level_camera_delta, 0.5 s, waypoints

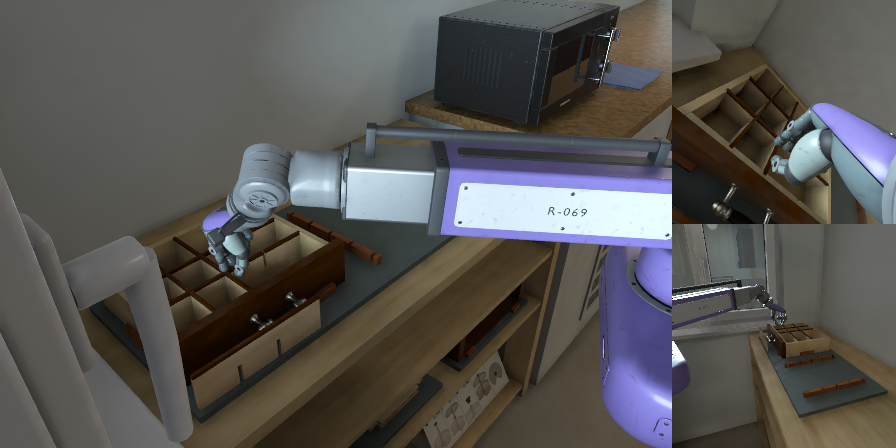R -181 503 694, 5 99 9, -75 -2 66, 14, tips 15 33 122, 23 63 123, 6 63 123, -9 32 78, -19 33 70. Base. Camera 646, -2 53 85, 100 3 0

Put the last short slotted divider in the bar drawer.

R550510412494502503501t500500500i500501500m499500500r500500500l501499501 B500500500
